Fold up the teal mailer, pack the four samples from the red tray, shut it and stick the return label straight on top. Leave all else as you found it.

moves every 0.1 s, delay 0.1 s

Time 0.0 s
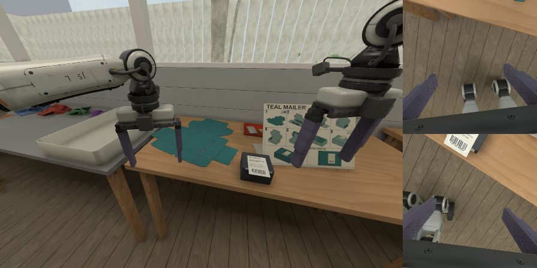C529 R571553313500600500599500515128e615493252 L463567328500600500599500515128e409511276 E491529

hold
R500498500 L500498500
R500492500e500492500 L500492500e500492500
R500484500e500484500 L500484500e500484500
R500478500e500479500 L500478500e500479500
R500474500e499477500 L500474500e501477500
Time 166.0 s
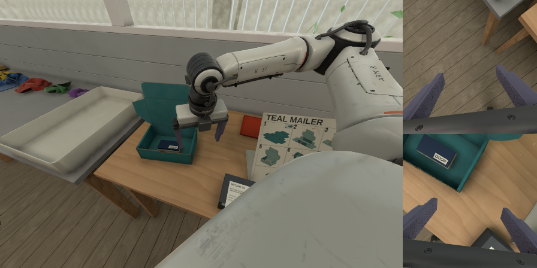C545 R495589330495598520597500524124e571516332 L368587258479595523574500567100e377524168 E464545

B500500570
B500500574
B500500577
B500500577
B500500575
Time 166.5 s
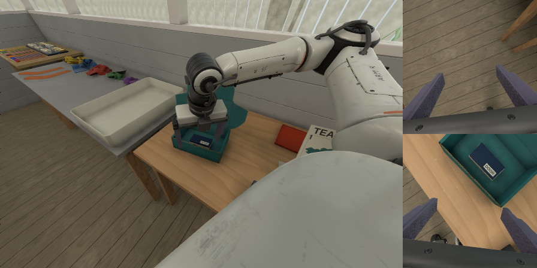C545 R495589330495598520597500524124e568516333 L368587258479595523574500567100e378524163 E464545

B500500572
R500500500 B500500567
B500500560
B500500552
B500500543
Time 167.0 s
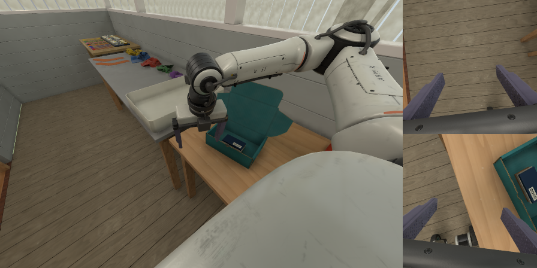C545 R495589330495598520597500524124e569516333 L368587258479595523574500567100e378524165 E464545

R501500500 B500500532
L500500501 B500500521
B500500509
R501500501 L501500502 B505500501
L501500501 B516500499
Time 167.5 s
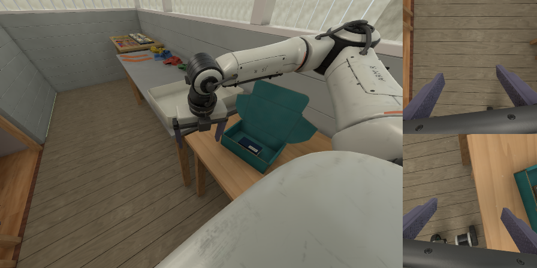C545 R495589330495598520597500524124e571516332 L368587258479595523574500567100e376524168 E464545

B530500499
B542500499
B551500499
B558500500
B561500499
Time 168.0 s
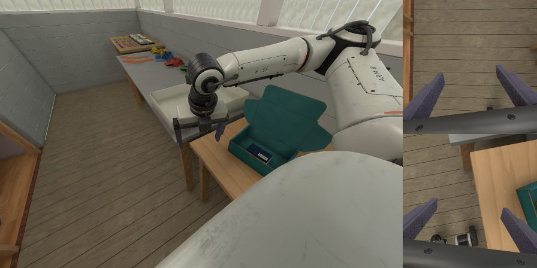C545 R495588330495598520597500524124e570516334 L368587258479595523574500567100e375524171 E464545

B562500499
B559500499
B553500499
B544500499
B533500499
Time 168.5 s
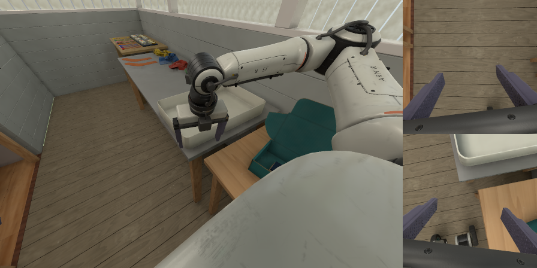C545 R495589330495598520597500524124e571516333 L369587258479595522574500567100e376524169 E464545

B521500500
B508500500
B501500496
B499500490
B500500482
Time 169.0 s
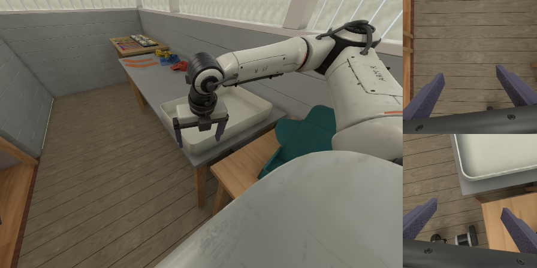C545 R495588330495598520597500524124e572516332 L368587258479595523574500567100e377524168 E464545

B501500475
R501500500 L500500501 B502500468
B503500462
B503500455
L500500501 B502500449
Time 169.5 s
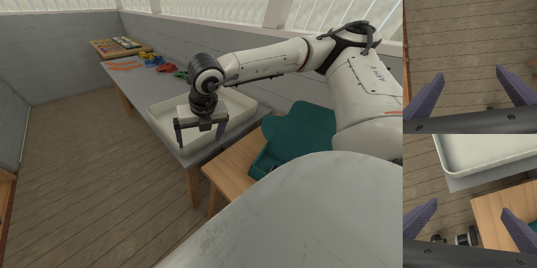C545 R495589330495598520597500524124e574516330 L368587258479595523574500567100e376524171 E464545

B502500444
B503500439
B503500434
L500500501 B503499429
R501500500 B503499426
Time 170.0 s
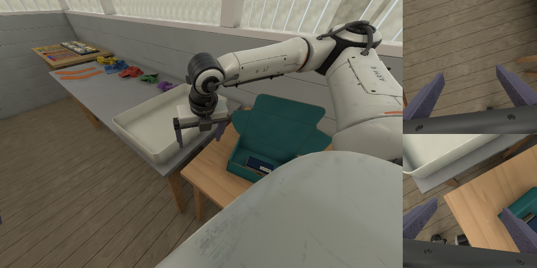C545 R495589330495598520597500524124e576516330 L369587258479595522574500567100e376524172 E464545

B503500423
B503500421
B504500419
B504500418
B503500417
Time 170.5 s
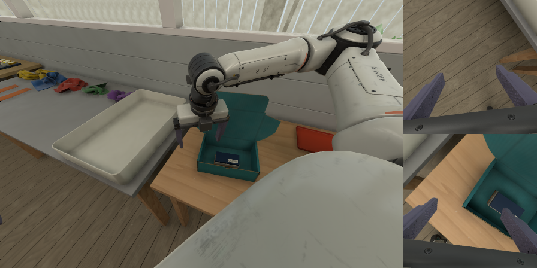C545 R495589330495598520597500524124e576516329 L368587259479595522574500567100e375524173 E464545

B503499418
B503499419
B504500420
B504500422
B503500425
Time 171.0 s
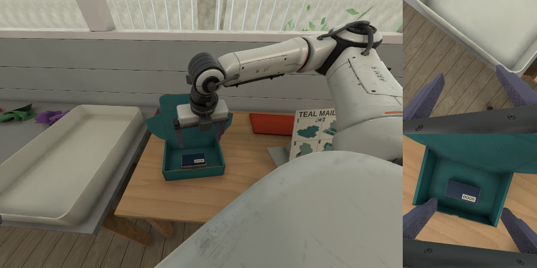C545 R495589330495598520597500524124e576516330 L368587259479595522574500567100e375524173 E464545

B503500428
B503500432
B503500436
B502500441
B502500447
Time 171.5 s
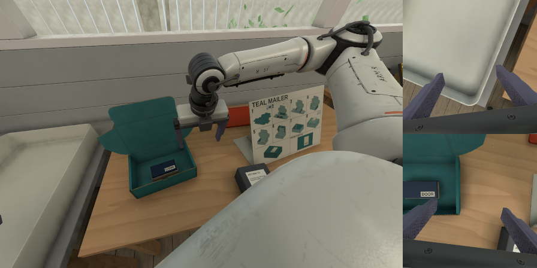C545 R495589330495598520597500524124e575516330 L369587259479595522574500567100e376524171 E464545

L500500499 B502500453
B502500459
R499500500 B501500465
B501500472
L500500499 B501500479
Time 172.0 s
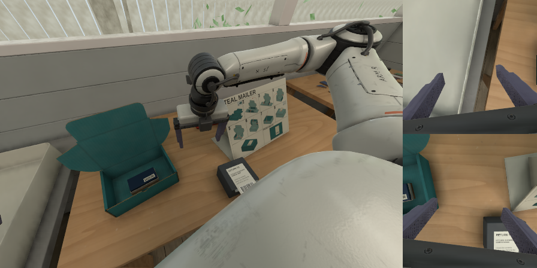C545 R495589330495598520597500524124e573516331 L368587258479595522574500567100e376524169 E464545

B501500486
R499500500 L499500499 B500500493
hold
hold
hold
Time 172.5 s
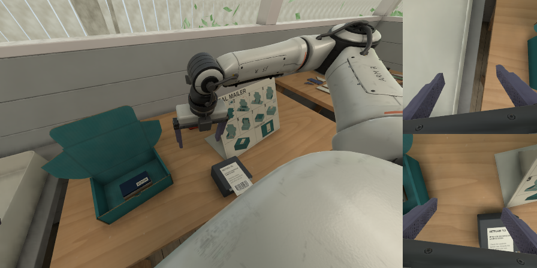C545 R495589330495598520597500524124e572516332 L368587258479595523574500567100e377524168 E464545

hold
E504500
E523501
E554502
E586503
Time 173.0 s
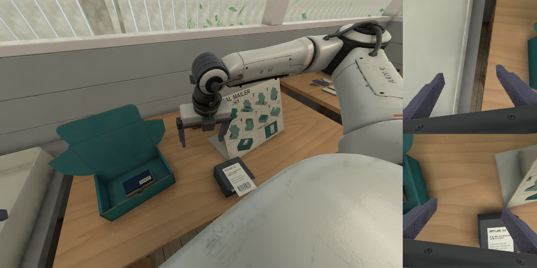C545 R509588330498598521599500511124e585516321 L373587275482595525582500557100e370524184 E472545

E606503
E607503
E589502
E556501
hold
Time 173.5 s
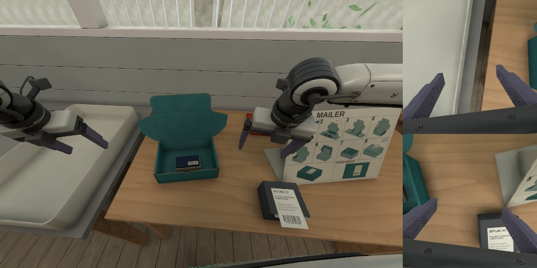C546 R552588314507598520594500466124e617516273 L407587325495595530599500514100e364524245 E498546

hold
hold
hold
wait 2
R503500512501497500476 L505501511500501500500
R505500526502494499500 L511502524501502500500
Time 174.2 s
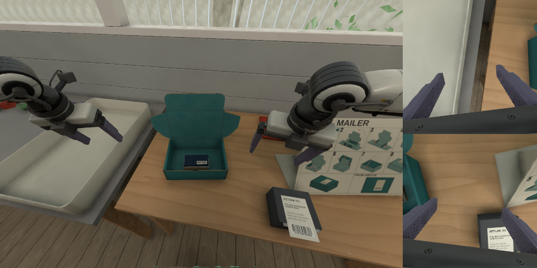C546 R555588313508598520593500463124e618516269 L410587329497595530599500511100e365523252 E500546

R508501538503492499500 L516502535501504500500
R509501545503490499500 L519502541502505500500
R508500548504488499500 L519502541502504500500
R506500548505487499500e493501509 L517502538502504500500
R505500548506487499500e492499509 L513502527502503500500
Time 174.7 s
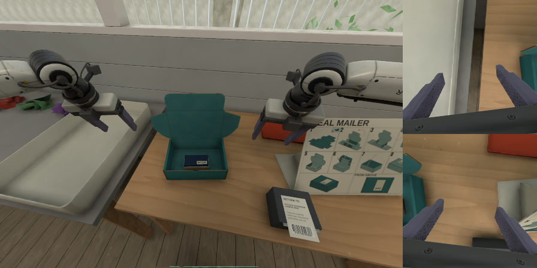C546 R559588335505596526598500481100e615517273 L419588348499595532600500504100e375521269 E500546

R503500547506487500500 L507501515
R499500539505489500500 L502500506
R497499528504492500500
R497499515 L500500500
R499500505501499500500
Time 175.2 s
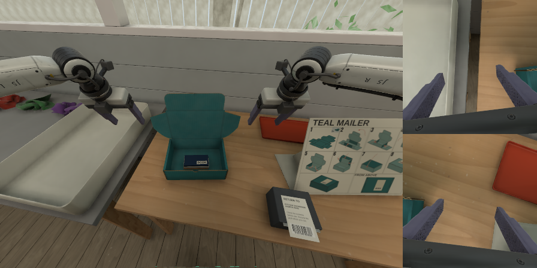C546 R560588356500594533600500501100e611519278 L422588354499594534600500502100e377521272 E500546

hold
hold
hold
hold
R490500500 L510500500
R480500500 L520500500e509494509
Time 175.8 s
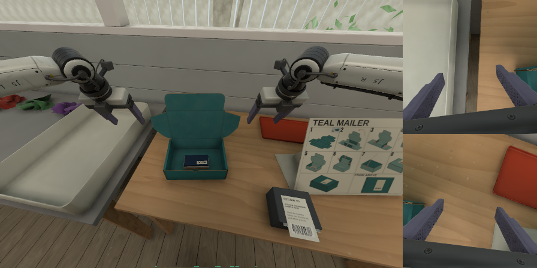C546 R558588356500594534600500501100e610519279 L424588354499594534600500502100e378521273 E500546

R479500500 L521500500500501500500
R485500499 L515500500
R491500498 L509500499
R495500496 L505500497
R495500490 L505500490
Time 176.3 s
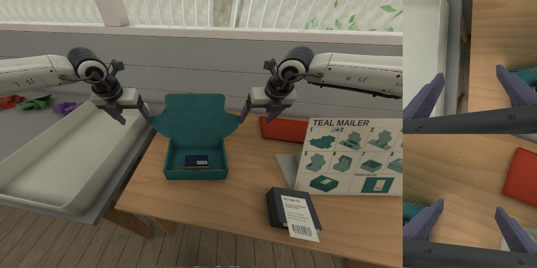C546 R552588356500594534600500501099e606518282 L431589354499594534600500502099e381519275 E500546

R493500483 L507500483
R489500477 L512500478
R484500475 L517500476
R478500476 L522500477
R476500479 L523500480
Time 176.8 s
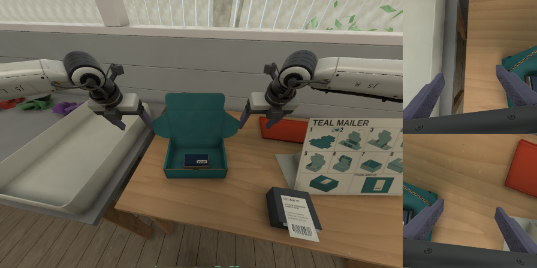C546 R547588346500594534600500501099e608517280 L435589344499594534600500502100e379519273 E500546

R473500484 L527500485
R471500489e483493512 L529500489
R470500495 L529500495
R470500499 L529500500
R471500505 L529500506e523494518
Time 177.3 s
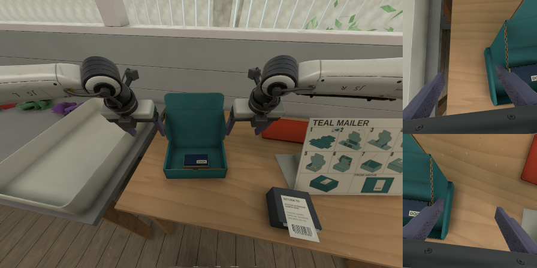C546 R532588339500594534600500501099e599514287 L450589338499594534600500502100e386517280 E500546

R474500509 L527500510
R482500509 L519500509
R491499505 L509499505
R505492498 L495492498
R515485492 L485484493
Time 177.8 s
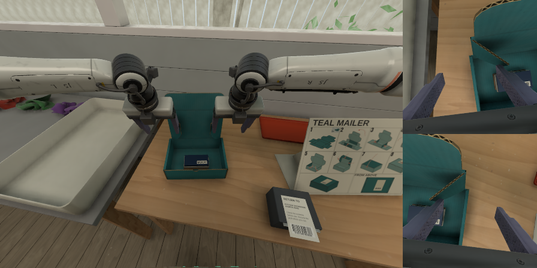C546 R523588342500594534600500501099e593514290 L460588341499594533600500501100e393515284 E500546

R513478493 L487478492
R506474497498500500500 L494474496498500500500
R498466501495500500500 L502466501495500500500
R490457505494500500500 L510458505494500500500
R487453505494500500500 L513453506494500500500
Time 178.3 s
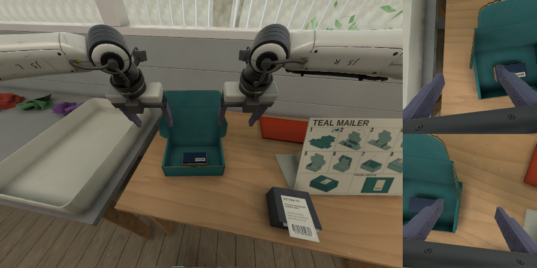C546 R526573341499595530600500501100e593507288 L456573340500595530600500501100e393509282 E500546

R486453505494500499500e474478503 L513453506494500500500
R488460505495500499500e476480502 L511460505495500500500
R491470504496500500500 L509470504496500500500
R496484502 L505484502
L502495501
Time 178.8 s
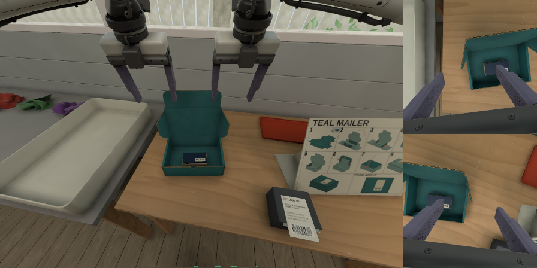C546 R520552343500598520600500501100e582499289 L463552342500598520600500501100e403501286 E500546

R500500501
hold
R499501503 L500500503
R495501515499500500500 L500501516499499500500
R490501528498500500500 L501502530
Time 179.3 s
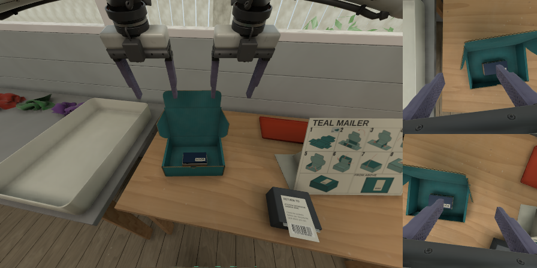C546 R519551346500598520600500501100e580500291 L463551345500598520600500502100e405502287 E500546

R487502536498500500500 L501503537498500500500
R487503535499499500500 L501503534498500500500
R492507523 L501507522
R496510511500500500500 L501511510
R499510505 L500510503
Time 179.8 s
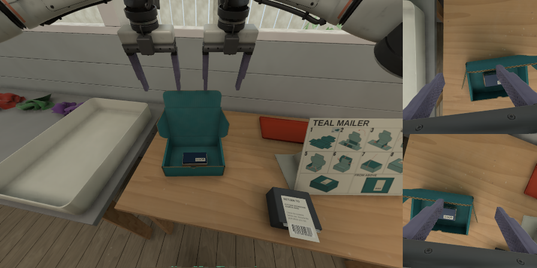C546 R514554360499599517600500502100e565504295 L463555359500599517600500502100e415505292 E500546

R499509501 L500508500
R500506494 L500507493e494497497
R500507488 L500508486499500501500e490497495
R500510481 L500512479
R500515476 L500517474
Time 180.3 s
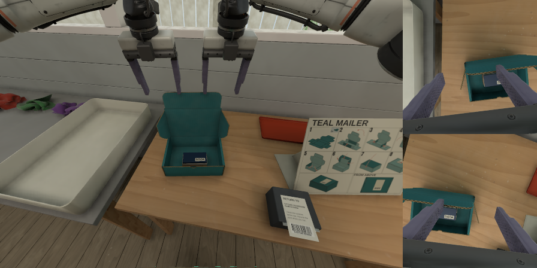C546 R514556356498598518600502502099e570504295 L463556355501598519600498502100e410504291 E500546

R501521475 L500524474
R501526478 L500529477
R500527482 L499530482
R500527485e508505500 L499530485
R500529491 L499532491
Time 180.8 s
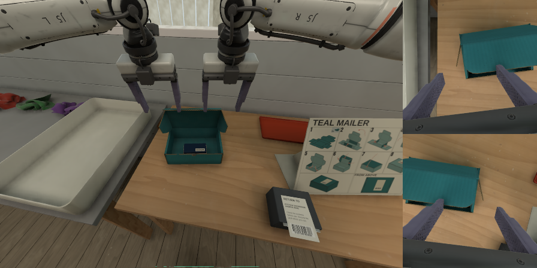C546 R514569344499598518600500502100e579507294 L464569343501598518600499502100e402508288 E500546

R500530497 L499533497
R500531503 L499534504
R500530508 L499532508
R500526512 L499527511
R500519513 L499520512
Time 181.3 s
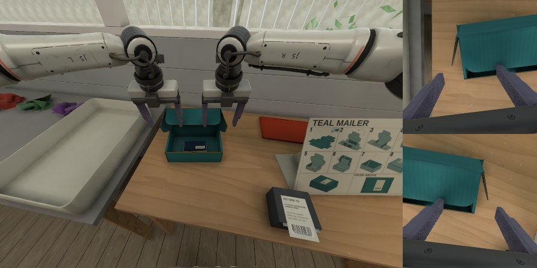C546 R514585346499599517600500502100e579514296 L464585345501598517600499502100e402516290 E500546

R500507507 L499506504
R500494497 L500492495
R500478489 L500475489
R501467486 L500465487e498480493
R500460490 L500459492
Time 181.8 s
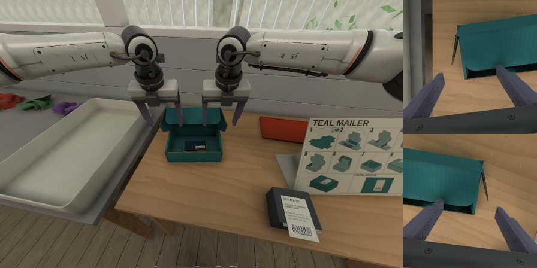C546 R514576343499598517600500502100e580511295 L463575342500598518600500502100e401511289 E500546

R500458495 L500457497
R500461501 L500463501
R500469503 L500472503
R500482503 L500485503
R500494501 L501495501
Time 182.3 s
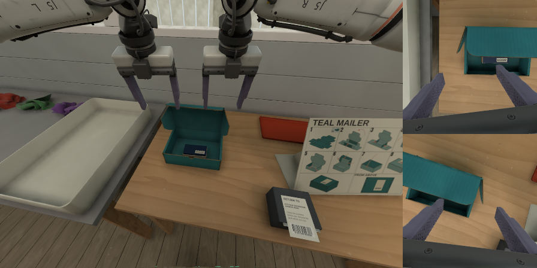C546 R514560344499599517600500502100e578504293 L463560343500599517600500502100e403504287 E500546

hold
hold
R502505505500504505500e508502499 L500506510498500494500
R504509510499508511500 L500511520497499487500
R505512513498510514500 L500514525496498484500
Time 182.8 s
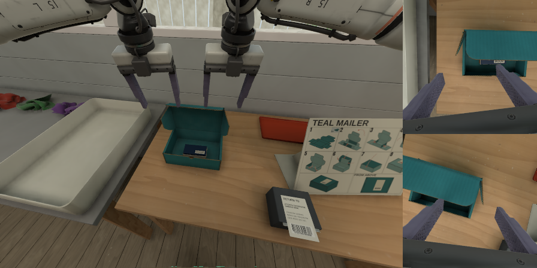C546 R515563346490598516599511494100e581505292 L464563348512598514599487503100e402508288 E500546

R504512513498511514500 L500514526496498483500
R504511512498511514500 L501514526496498483500
R504511512498510515500 L500514526496498483500
R505512512499510515500 L501515525496498484500
R505512512499511514500 L504515522496498485500
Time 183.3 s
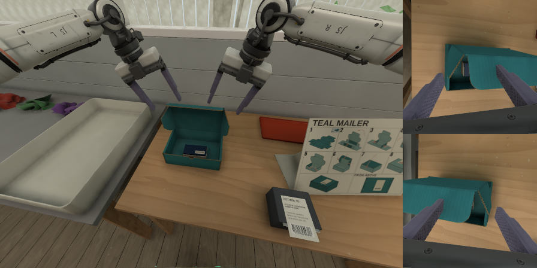C546 R517569353469594517591534476100e593515290 L464570361539592507591460508100e401521291 E500546

R502513512498510513500 L509517513498499490500
R498515511498508512500 L513518504499499496500
R492517508499505508500 L515516500
R486517504 L515513498501500500500
R483514502 L514507496501501500500
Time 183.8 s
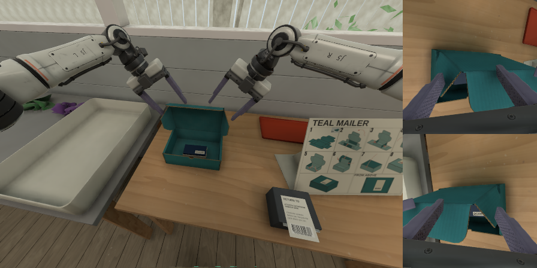C546 R515577357456588519580548464100e596524290 L471578364548587506587452510100e404527294 E500546

R483509501 L513506493500502500500
R486507498501498500500 L509507487500505499500
R488506494501496501500 L503508480500509499500
R489506486501492502500 L499511477500512499500
R491508479501489503500 L497513476499513498500e489506494
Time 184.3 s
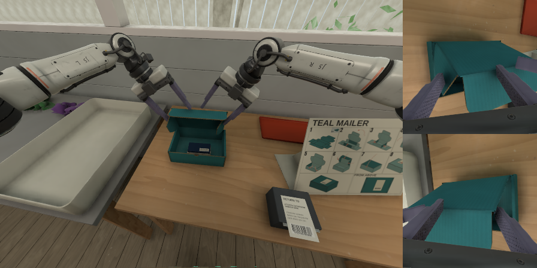C546 R508581354454587517582549471100e594525292 L473582355551586499586449497100e401530292 E500546

R494510477500488503500e510508495 L495516478499512498500
R497514478500488503500e510508495 L491518481499511500500
R502515480500488503500 L486520486499509501500
R508519481499489501500 L481519492499506503500
R513520486498492499500 L479510499499503505500
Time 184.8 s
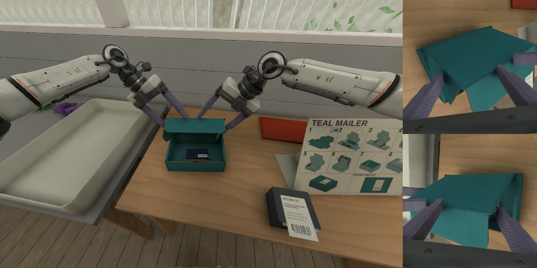C546 R506584344444582510582557488103e599530289 L471584348557582491580442483103e395533290 E500546

R517520490498495496500 L478501502499500507507
R517519494 L483493500502497507500
R513519495 L495487494505496504500
L508484486509495501500
L513486481513493501500
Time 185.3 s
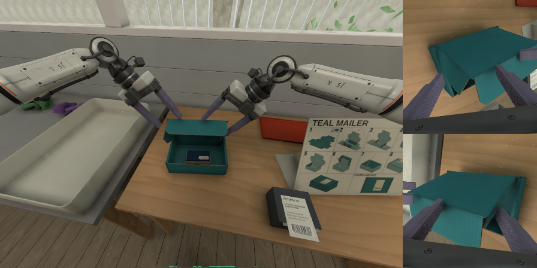C546 R509584343443582509581558491102e603532287 L468579345552585500584448484100e389529284 E500546

L514488479513492501500
L513489482511494500500
L509494490506497500500
hold
hold
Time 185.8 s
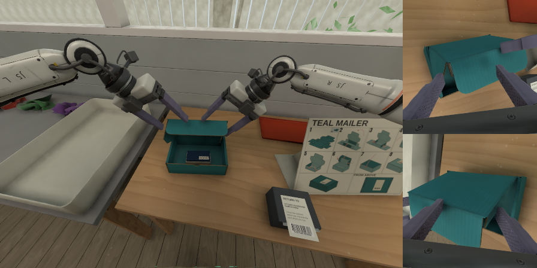C546 R509584343443582509581558491102e603532287 L473574337550584519586452484100e381526277 E500546

L500501501
L499502501499500499500
R505515497497500493500 L495505506494498496500
R504511497 L490509511490496494500
R503507498497501493500 L487512512488496493500
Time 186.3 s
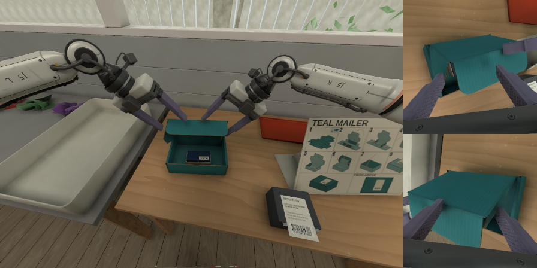C546 R509584342444582509582557490102e603531287 L471576339554583514584447490100e381529277 E500546

R502503498498502493500 L487512512487495493500
R502501498498501493500 L492511509489496494500
R501499499499501495500 L499510507493497496500
L507508503
L512506501
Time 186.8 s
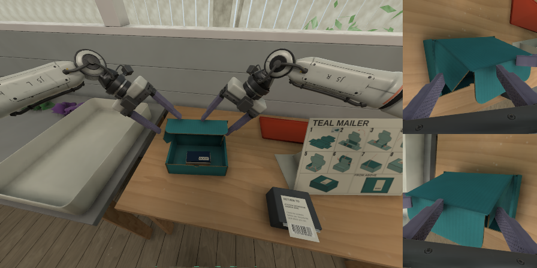C546 R509583342448585509584552486100e601528287 L468582343562579504579438505100e383533279 E500546

L514504499500500500500
L514501499
L513500500
L513500500
L508500500
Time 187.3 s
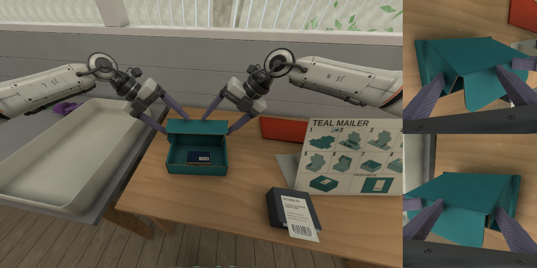C546 R509583342449585509584552486100e601528287 L475583342561579504579439505100e386534282 E500546

hold
hold
hold
R500503498500498499500 L500501497e498497499
R500504496 L500503493
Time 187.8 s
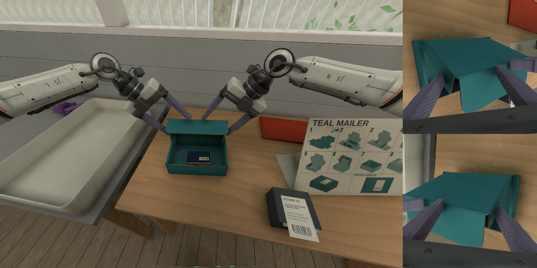C546 R510583341449585508584552487100e601528287 L476583342561579504579439505100e386533282 E500546

R500506494499497499500 L500504492
R500508492499496500500 L500505492
R501509491500495500500 L501506493
R501510491500495500500 L501507492
R501510491500495500500 L500506492
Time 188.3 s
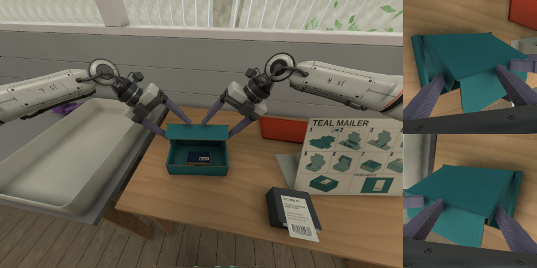C546 R510585337448585504585552494100e603530287 L476585338561579504579438505100e383534280 E500546

R500510492499495501500 L499506493
R500509494499496501500 L500505495
R500507496 L498503497
R500505498 L490499499
L482492501
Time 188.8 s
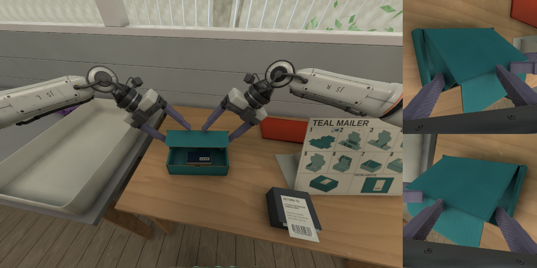C546 R510588334446584501584554499100e604532286 L474587335561579504579438505100e381535277 E500546

L483484501
L490477500
L498478497502500502500
L504482493505500504500
L511488487509500506500
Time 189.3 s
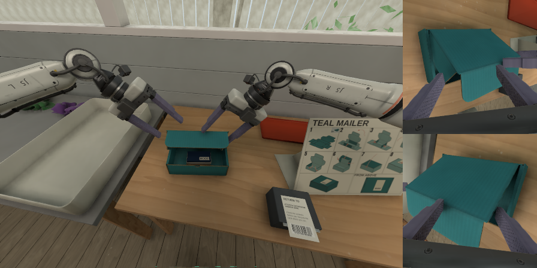C546 R510588334447584501584553499100e604532286 L471576333558581509581441502100e379530275 E500546

L516494483512499508500
L518497481512499508500e501484499
L517498483511500507500
L510499490506500504500
R501502501
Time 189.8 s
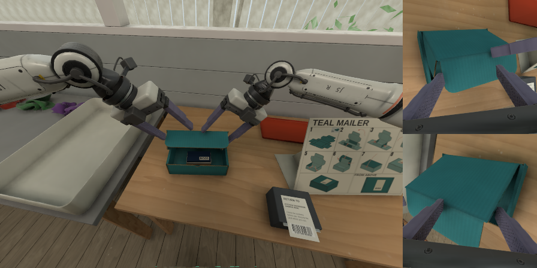C546 R510588334447584501584553499100e603532286 L478574325548584524587452493100e379523274 E500546

L500501500500500500500
hold
hold
L500500500500500500460
L500500501500500500460
L500500501500500500460
